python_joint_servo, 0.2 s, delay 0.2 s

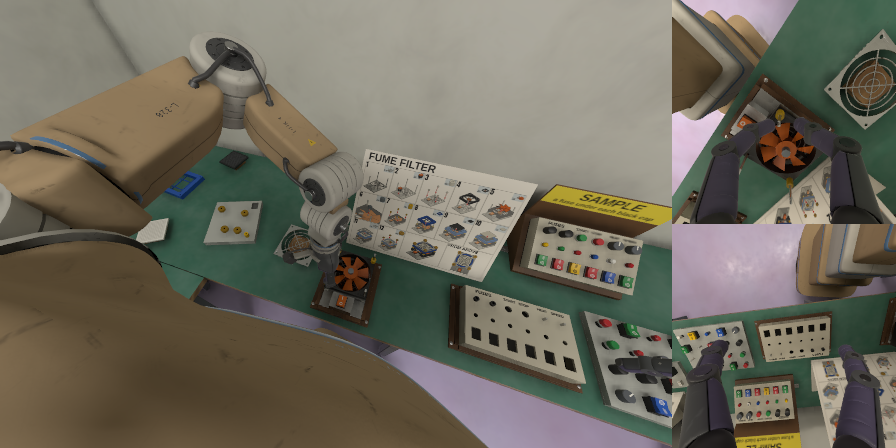R joints 147 59 -131 135 -79 26 69, 271 -365 312, 0 0 -100, 0 100 0, 126, tips 0 -74 146, 0 74 147. L joints 93 15 -118 120 -67 -8 62, 263 166 109, -6 4 -100, 65 76 0, 21, tips 0 20 146, 0 -18 146. Torso joints 589. Base. Head 28 55. Camera 80 32 648, 50 27 -82, 47 -88 0
right.servo_j([2.574, 1.033, -2.280, 2.365, -1.375, 0.452, 1.202])
right.gripper.move(0.126)
right.move_thumb(0.000, -0.074, 0.146)
right.move_index(0.000, 0.074, 0.147)
left.servo_j([1.616, 0.262, -2.052, 2.087, -1.166, -0.132, 1.074])
left.gripper.move(0.021)
left.move_thumb(0.000, 0.020, 0.146)
left.move_index(0.000, -0.018, 0.146)
torso.move(0.589)
base.move(0.000, 0.000, 0.000)
head.move(0.490, 0.959)

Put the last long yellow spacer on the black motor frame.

right.servo_j([2.578, 1.031, -2.277, 2.363, -1.377, 0.459, 1.202])
left.servo_j([1.732, 0.555, -2.109, 2.244, -1.159, -0.131, 0.915])
left.gripper.move(0.022)
left.move_thumb(0.000, 0.019, 0.146)
left.move_index(0.000, -0.019, 0.146)
torso.move(0.588)
